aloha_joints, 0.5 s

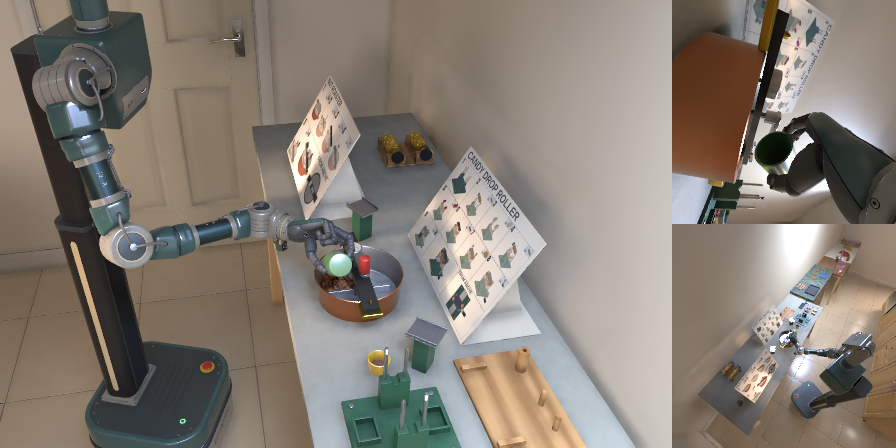R joints 17 18 -49 85 -66 -60 28, 608 -132 132, 60 -76 -26, 79 54 29, 50, tips 16 12 124, 23 78 125, 6 77 125, -10 42 56, -22 42 51. Torso joints 846. Base. Camera 812 -1260 1048, -15 80 -58, 98 18 0
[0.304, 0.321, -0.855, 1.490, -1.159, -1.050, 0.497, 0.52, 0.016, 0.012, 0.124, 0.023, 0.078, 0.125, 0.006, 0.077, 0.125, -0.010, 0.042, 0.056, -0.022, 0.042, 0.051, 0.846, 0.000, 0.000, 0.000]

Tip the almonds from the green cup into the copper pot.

[0.267, 0.314, -0.770, 1.520, -1.151, -1.036, 0.762, 0.37, 0.016, 0.031, 0.122, 0.023, 0.069, 0.124, 0.006, 0.069, 0.123, -0.011, 0.042, 0.056, -0.021, 0.041, 0.051, 0.846, 0.000, 0.000, 0.000]
